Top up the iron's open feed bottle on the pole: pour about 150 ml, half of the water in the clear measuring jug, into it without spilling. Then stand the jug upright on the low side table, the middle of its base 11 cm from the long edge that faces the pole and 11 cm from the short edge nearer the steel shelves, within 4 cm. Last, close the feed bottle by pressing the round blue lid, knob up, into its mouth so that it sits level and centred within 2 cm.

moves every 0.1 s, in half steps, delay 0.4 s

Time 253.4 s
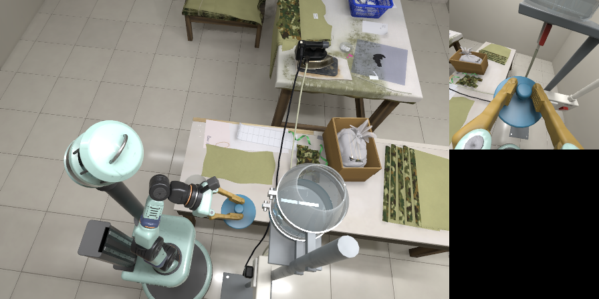C563 R515697301589544488486500401026e449712280

R498458499e500458500
R500460500e499458497
R501458498e499458497
R501456498e501458503
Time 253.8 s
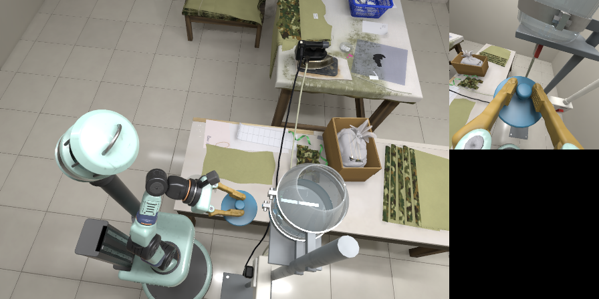C563 R515688301589544488486500401026e449703280

R500458500e500458500
R500458500e499458497
R500458500e499456497
R500456500e499458502
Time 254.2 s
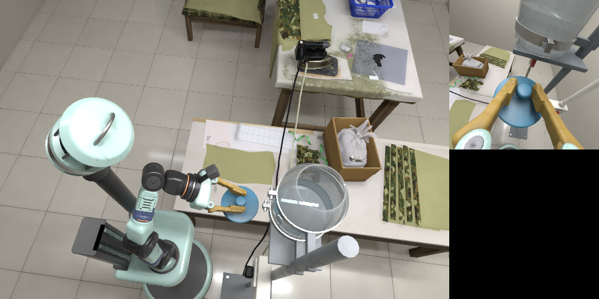C563 R515679301589544488486500401026e449694280

R500456500e500458500
R500458500e500458500
R500458500e500458500
R499460497e499458497
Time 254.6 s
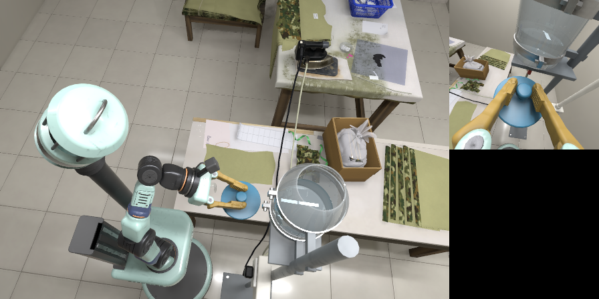C563 R515670301589544488486500401026e449684280

R499460497e499458497
R500458500e500458500
R500458500e500458500
R500460500e499458497
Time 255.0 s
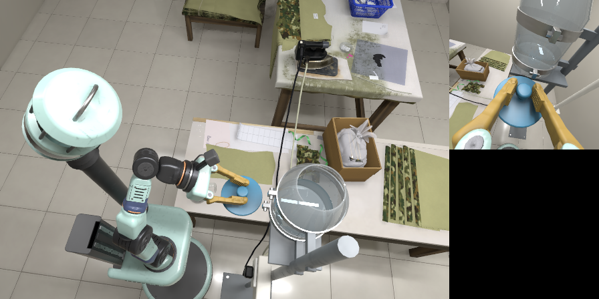C563 R515660301589544488486500401026e449675280

R500466500e497458491
R500474500e495462490
R501480498e498474493
R501486498e500486500
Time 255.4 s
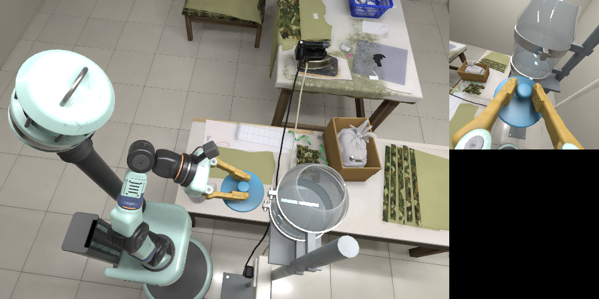C563 R515652301589544488486500401026e449667280

Re501494503
hold
hold
R498498499
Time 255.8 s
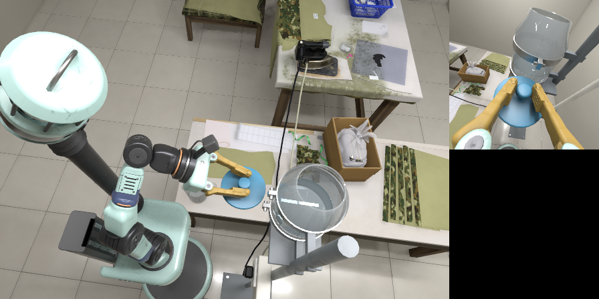C563 R515647301589544488486500401026e448659278

hold
hold
R500494500e500494500
R500484500e500484500
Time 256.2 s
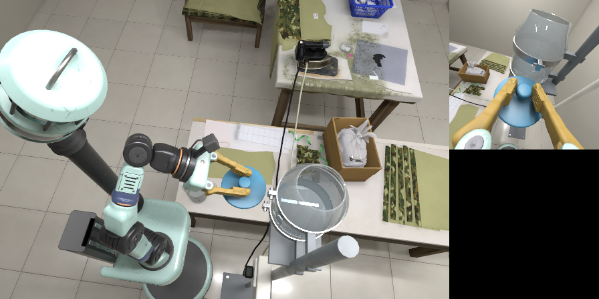C563 R515646301589544488486500401026e448658278

R500470500e500470500
R501458498e501460503
R501446498e505456510
R501444498e506456513
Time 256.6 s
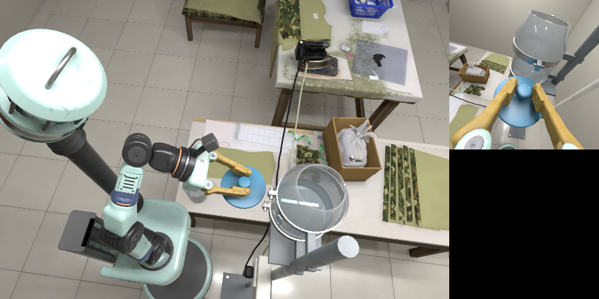C563 R515645301589544488486500401026e448658278

R500452500e503458505
R500458500e500458500
R500458500e500458500
R500458500e500458500
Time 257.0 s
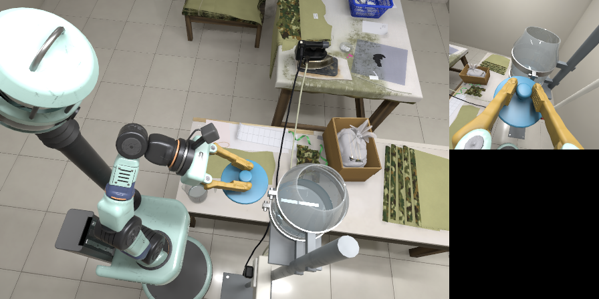C563 R515636301589544488486500401026e449650279

R498458499e499458497
R498460499e499458497
R500460500e500458500
R501458498e500458500
